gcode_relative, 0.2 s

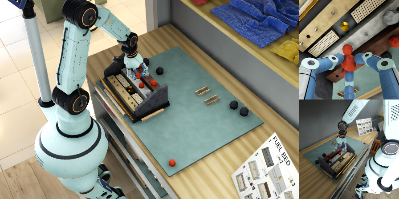R 371 116 161, 15 4 -99, 92 36 16, 25, tips 0 -20 146, 17 10 146, -19 11 146. Base. Camera -273 -1142 1436, 34 61 -72, 85 -53 -5

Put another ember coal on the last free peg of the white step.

G91 G1 X8.6 Y36.0 Z-16.7 A0.5 B-0.8 C-10.6 S10.2
